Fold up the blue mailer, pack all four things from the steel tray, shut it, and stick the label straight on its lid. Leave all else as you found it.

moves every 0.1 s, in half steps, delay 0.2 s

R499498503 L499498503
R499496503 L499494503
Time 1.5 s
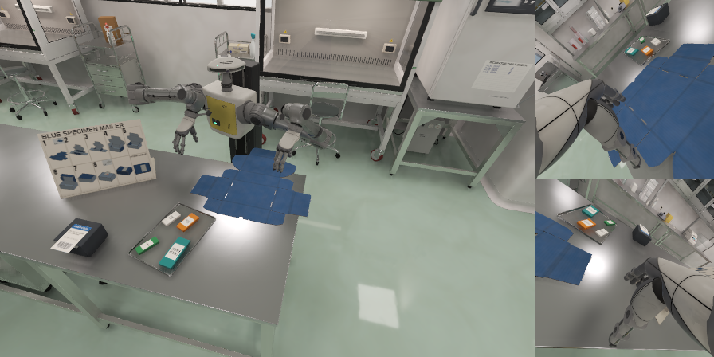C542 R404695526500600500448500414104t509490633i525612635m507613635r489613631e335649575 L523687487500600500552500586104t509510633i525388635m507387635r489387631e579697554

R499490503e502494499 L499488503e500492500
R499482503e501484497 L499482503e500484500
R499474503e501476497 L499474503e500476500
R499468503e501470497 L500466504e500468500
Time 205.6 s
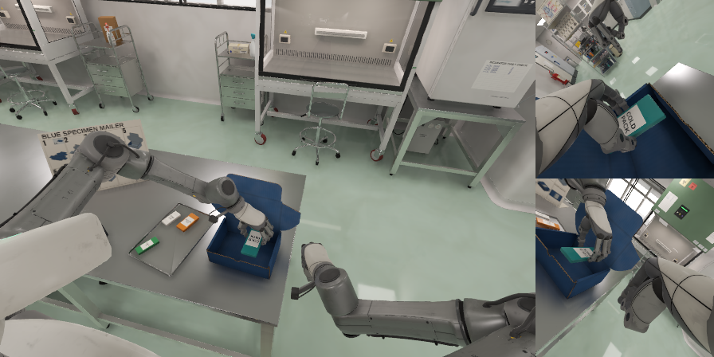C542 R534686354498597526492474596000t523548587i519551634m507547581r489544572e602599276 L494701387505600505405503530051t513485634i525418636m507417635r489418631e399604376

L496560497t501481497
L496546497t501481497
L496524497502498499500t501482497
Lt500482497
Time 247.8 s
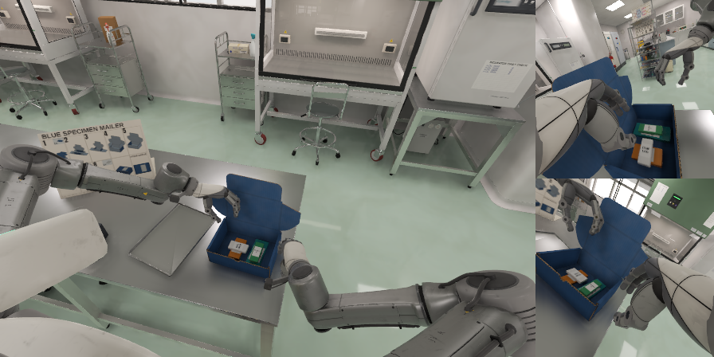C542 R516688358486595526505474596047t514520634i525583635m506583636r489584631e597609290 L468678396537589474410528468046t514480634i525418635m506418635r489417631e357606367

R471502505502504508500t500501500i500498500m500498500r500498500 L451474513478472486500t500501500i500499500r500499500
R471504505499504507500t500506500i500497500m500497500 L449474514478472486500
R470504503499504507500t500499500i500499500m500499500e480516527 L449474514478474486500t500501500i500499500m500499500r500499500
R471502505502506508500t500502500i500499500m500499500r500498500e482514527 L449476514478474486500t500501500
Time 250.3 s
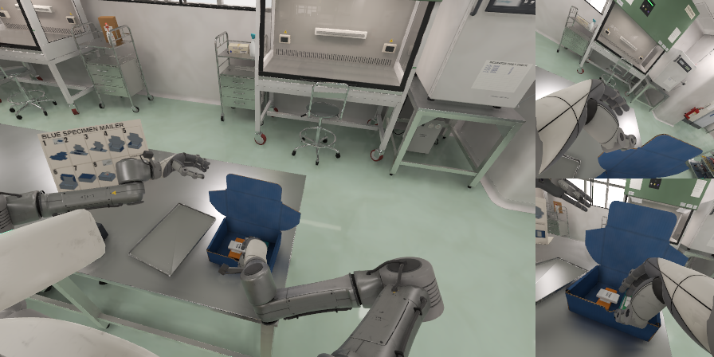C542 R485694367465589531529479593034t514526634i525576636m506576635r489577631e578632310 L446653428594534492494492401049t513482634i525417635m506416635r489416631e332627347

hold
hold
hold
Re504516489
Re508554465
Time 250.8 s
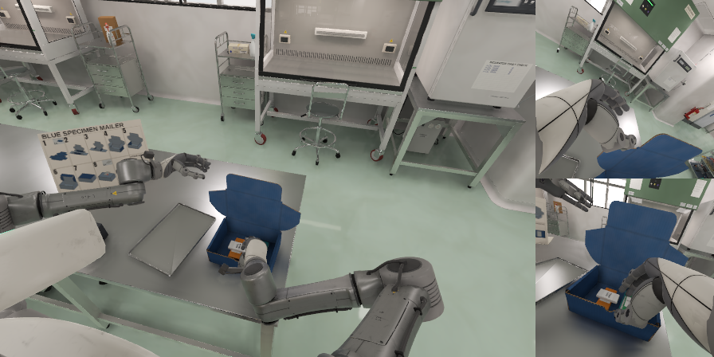C542 R485694367465589531529479593034t514526634i525576636m506576635r489577631e578632310 L446653428594534492494492400049t513482634i525417635m506416635r489416631e333627347

Re506580448
Re501588442
R500500496503500501500e491590440
Re483592437
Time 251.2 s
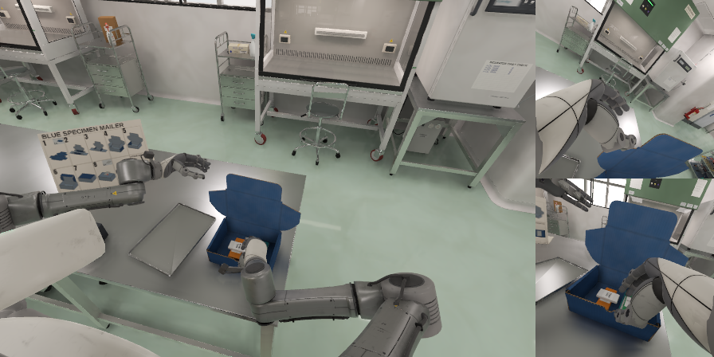C542 R485694367466589530529479593034t514526634i525576636m506576635r489577631e579642304 L446653428594534492494492401049t513482634i525417635m506416635r489416631e332627347

Re474592437
Re466590439
Re455588439
R501498497e446586439
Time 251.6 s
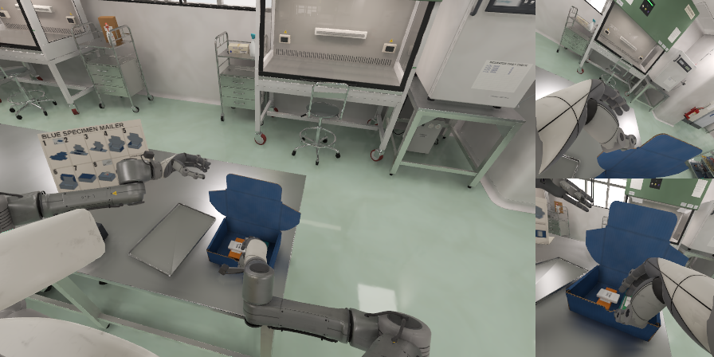C542 R485694367465589531529479594035t514526634i525576636m506576635r489577631e575661291 L446653428594534492494492400049t513482634i525417635m506416635r489416631e333627347

Re438580441
Re451556459
hold
hold
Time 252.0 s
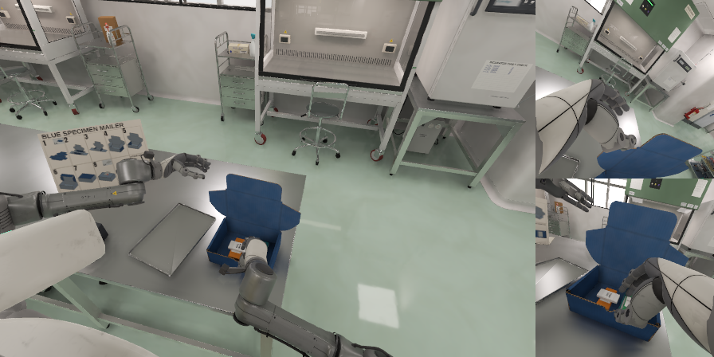C542 R485694367465589531529479594034t514526634i525576636m506576635r489577631e564680278 L446653428594534492494492400049t513482634i525417635m506416635r489416631e333627347

R502500499
hold
R501500497t500501500i500498500m500499500r500498500 L508498494t500499500i500501500m500501500r500501500
R504518500498500501500t500502500 L541504485t500496500i500502500
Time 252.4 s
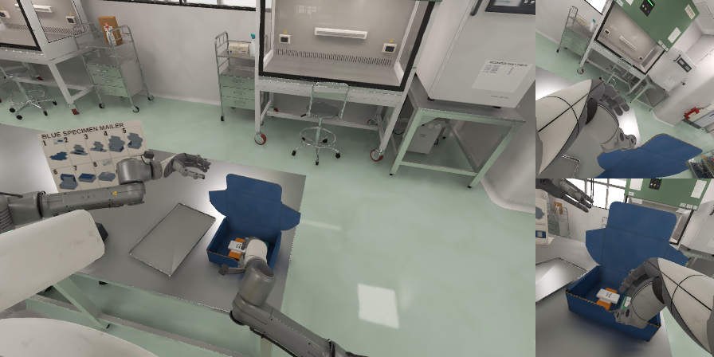C542 R485695367465588531529479593034t514526634i525576636m506576635r489577631e562683275 L446654428594534492494492401049t513482634i525417635m506416635r489416631e333627347

R508540503t500508499i500495499m500498500r500498500 L575512475t500492499i499505499m500502499r500504500
R510548502498500501500t500501500i500499500m500498500 L584510473t500498500i500503500m500502500r500502500
R507546501t500504499i500497499 L578504473500500500500t500499500i500501500m500501500r500504500
R502544499t500497501i500502500 L566500475t500495500i500503500m500502500r500504500e544534517
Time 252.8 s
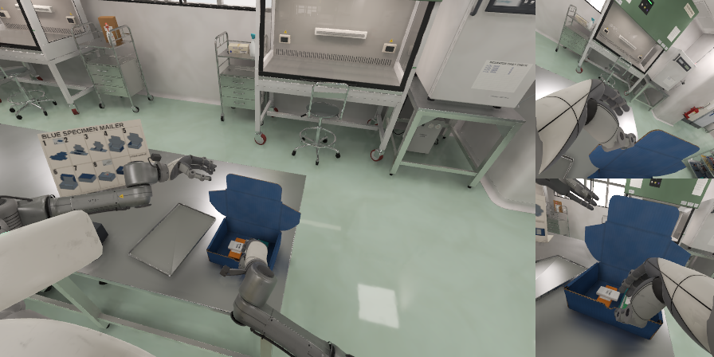C542 R485699367465589530529480594030t515528634i525573635m506575635r489575631e562683273 L454655426594534492494492401043t514478634i525419635m506418635r489418631e337634349

R500540500 L556498478t500499500i500502500m500502500r500502500e539524517
R502522499 L533498486t500499500i500502500m500504500r500502500
R501506497 L513498494m500500501
Lt500492499i500504499m500501500
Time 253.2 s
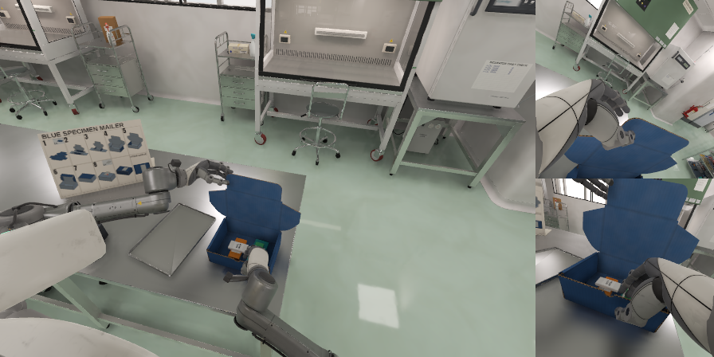C542 R486709368465589530529480594029t515528634i525573635m506574635r489574631e560686270 L469656421593534492494492401037t515474634i525423635m506420635r489422631e346642352

Lt500500501i500501500m500502500
Lt500497500i500502500
Lt499504501i500499501
Rt501504500i500498500m500497500r500497500 Lt500498500i500501500m500502500r500503500
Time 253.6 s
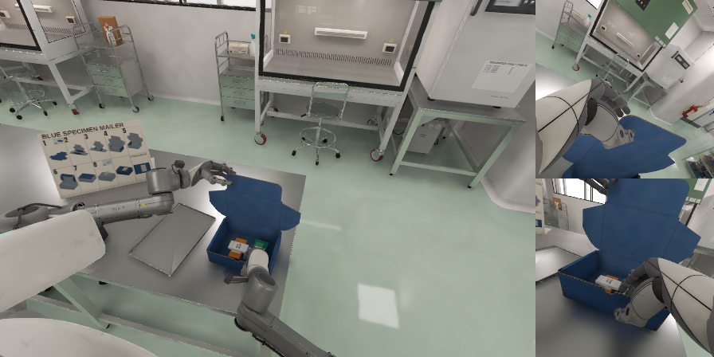C542 R486710368465589530529480594030t515527634i525574635m506574635r489574631e560686269 L471656420594534492494492401031t515471634i525425635m506422635r489423631e347643353

Rt501505500i500496500m500495500r500495500 Lt501496500i500504500m500505500r500504500
Rt501505500r500495500 Lr500504500
Rt501504500i500496500m500495500r500495500 Lt501496500i500504500m500505500r500504500
Rt501504500i500496500m500495500r500495500 Lt501497500i500504500m500505500r500504500
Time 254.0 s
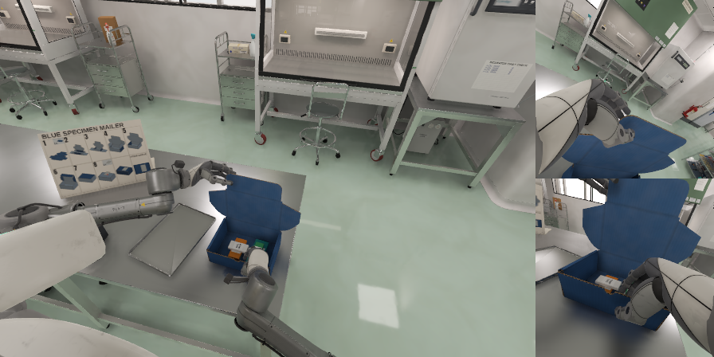C542 R486710368465589530529480594023t515531634i525571635m506570635r489571631e560686269 L471656420594534492494492401027t515470634i525428635m506427635r489427631e347643353

Rt501504500i500496500m500495500r500495500 Lt500497500i500504500m500505500r500504500
Rt501504500i500496500m500495500r500495500 Lt501497500i500504500m500505500r500504500
Rt501504500i500496500m500495500r500495500 Lt501497500i500504500m500505500r500504500
Rt501504500i500496500m500495500r500495500 Lt501496500i500504500m500505500r500504500
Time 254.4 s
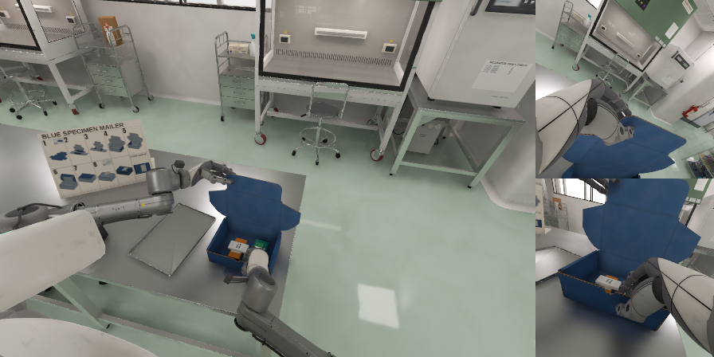C542 R486710368465589530529480594013t516536634i525566635m506564635r489564631e560686269 L471656420594534492494492401017t516466634i525433635m506433635r489432631e347643353

Rt501504500i500496500m500495500r500495500 Li500504500m500505500r500504500
Rt501504500i500496500m500495500r500495500 Lt501496500i500505500m500505500r500504500
Rt500499500i500496500 Lt501496500i500505500m500505500r500505500
Ri500495500m500499500 Li500505500m500505500r500505500
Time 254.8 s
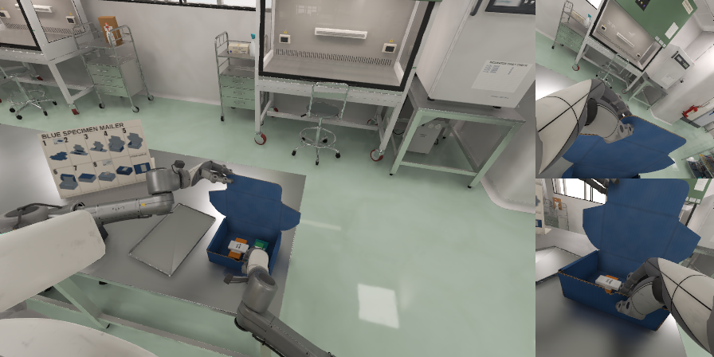C542 R486710368465589530529480594003t517540635i525561635m506558635r489558631e560686269 L471656420594534492494492401007t516462634i525438635m506439635r489437631e347643353

Ri500495500m500500499 Lt500501500i500505500m500501500r500505500
Rt501512497i499496498m500496498r500498499 Lt500494498i499502499m500501499r500501500
Rt502523492i498492495m500493497r500497499 Lt502483493i498507496m500504497r500502499
Rt503530487i497488493m500491496r500496498 Lt503474489i498511494m500507496r500505498
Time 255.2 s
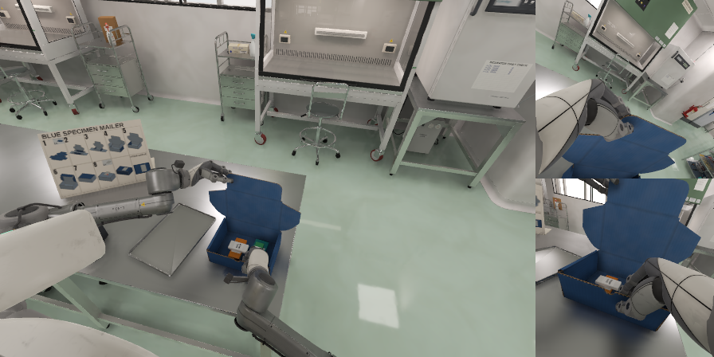C542 R486710368465589530529480594001t517539634i525557636m506557635r489556632e560686269 L471656421594534492494492401002t517461635i525444636m506443636r489441632e347643353

Rt503527488i497487494r500495498 Lt503474489i498512494m499508496
Rt503527488m499491495 Lt502476490m499508496
Rt503526488m498490495 Lt502476490r500506498
Rt502526488i499487494 Lt502476490
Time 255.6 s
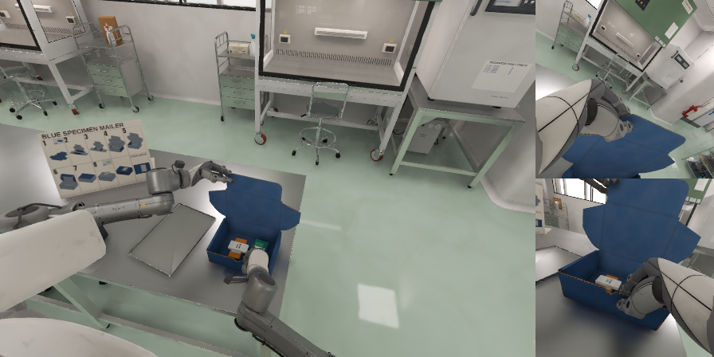C542 R486710368465589530529480594000t517543634i523557634m508556635r489556631e560686269 L471656420594534491494492401000t517458633i525444634m506443635r489441632e347643353

Rt502526488 L498496496t502476490
Rt502526488 Lt502476489
Rt502527488 Lt502476489
Rt502527488i498488495 Lt502476489
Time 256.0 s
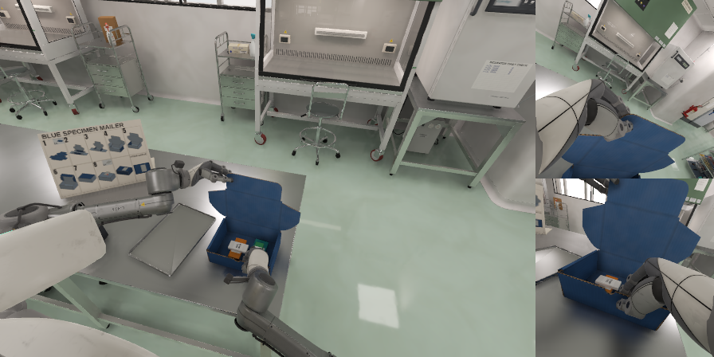C542 R486710368465589530529480594000t517542634i524556634m506556635r489556631e560686269 L471656420594534491494492401000t517458633i524444634m506443635r489442632e347643353

Rt502527488 Lt501476490
Rt502527488 L500496496502500499500t501477490r500506497
R501500497t502527489r500494497 L498498487519506498500t501476490
R501502497t502527489 L495498480536514496500t501476490
R499504498t501526489 L492502475545516496500t501477490r501504498
Rt501527488r501495498 L492504475547516495500t501477490i497514494
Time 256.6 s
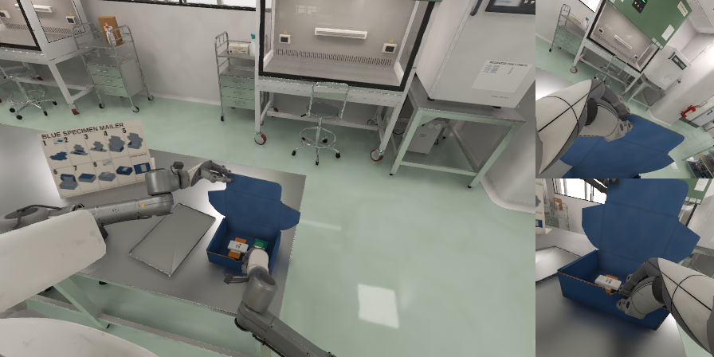C542 R486710368465589530529480594000t517542634i525556635m506556635r488556631e560686269 L470656420594534492492498400000t517457633i524444634m506443635r488443631e347645351

R501504497t501526488i498489495 L494508474547516495500t501477490r500502499
Rt501526488 L494514474545518496500t501477490i498515493r500501500
Rt501526488 L494520474545518496500t500478490i499517492
Rt501526488r500494497 L495526476547518495500t500479491i498518492
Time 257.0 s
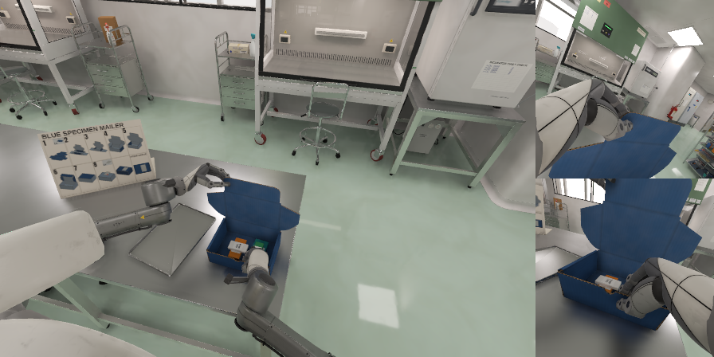C542 R486710368465589530529480594000t517543634i525557635m506556635r489556631e560686269 L469656415594534492480532407000t517456633i523442635m506444634r489446630e347657344

Rt501526488m500489494 L497532479547518495500t500480491i495517493
Rt501525488 L498538483545516496500t500479491i494516493r500501500
Rt501525489 L498542487545516496500t502477489i496515493
Rt501525489 L500542491546518498500t502477489
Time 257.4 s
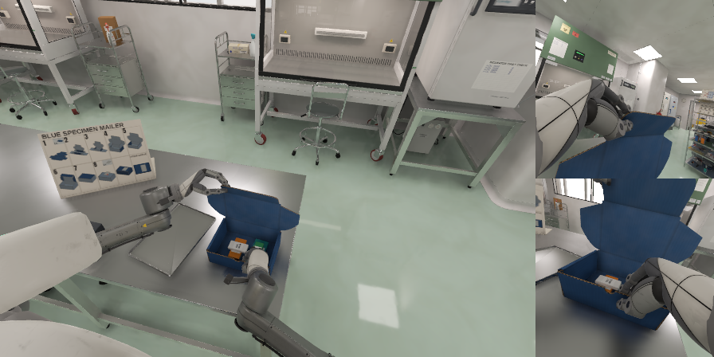C542 R486710368465589530529480594000t517543634i525557635m507556635r489556631e560686269 L467659409594534492471562427000t518456633i526441635m506443635r489445630e350666338

Rt501526489 L502542495544518499500t502477489i496514494
Rt501526489 L503542496543518497500t502477489
Rt501526489 L504544498543520497500t502476489r500506498
Rt501526489 L505544502541520498500t502476489
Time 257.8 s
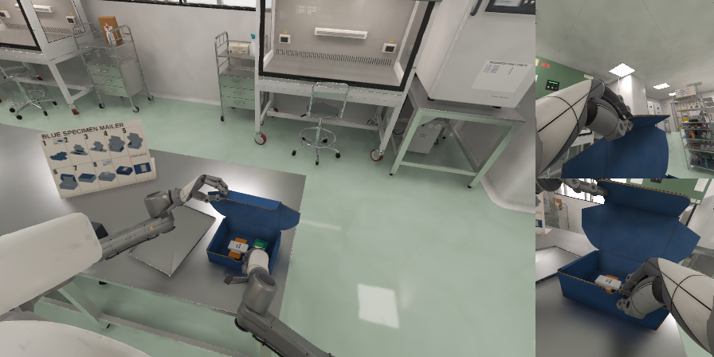C542 R486710368465589530529480594000t517543634i525557635m508556635r489556631e560686269 L466665407594534493467584458000t518456633i526443635m506440635r489440632e356671337

Rt501526489 L505544506540520501500t503476489r500507497
Rt501526488i497489495 L506542508538518501500t503475489r500507497
Rt501526488 L506532504521512503500t503475489
Rt501526488 Lt503475489r499507497
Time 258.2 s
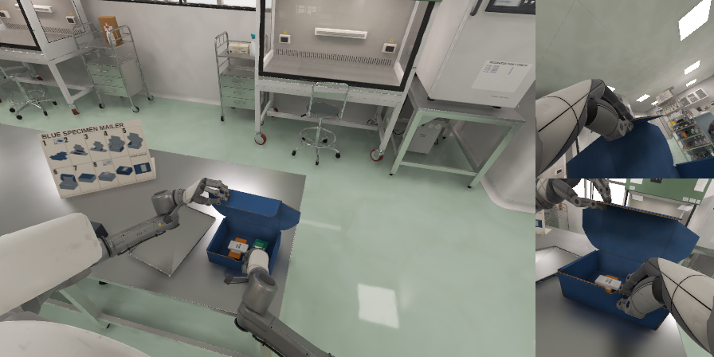C542 R486710368465589530529480594000t517543634i525557635m508556635r489556631e560686269 L466670408595532494468594495001t517457633i524443635m506437636r489436633e365671343

Rt501526489 Lt503475489
Rt501526488 Lt503475489r500507498
Rt501525488m498488493 L503514496493502508500t503475489r500506498
R499502498t501526488 L504506494478496509500t503475488
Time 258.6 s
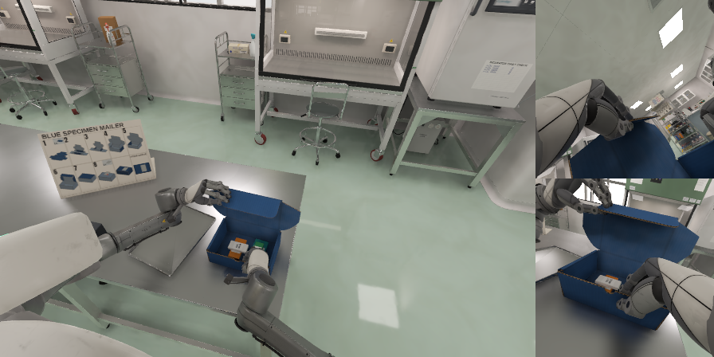C542 R486710368465589530529480594000t517543634i525557635m508556635r489556631e560686269 L467672409595531493469595507001t517457634i524443635m506436637r489434632e369670346

R499500498500500500500t501526489 L502496490460488510500t503475488
R499498498t501526489i498490496 L498488487453484509500t503475488r500506498
R499498498500498500500t501526489 L498484487452484507500t502476489
Rt501526489 L499482494452482507500t502476489
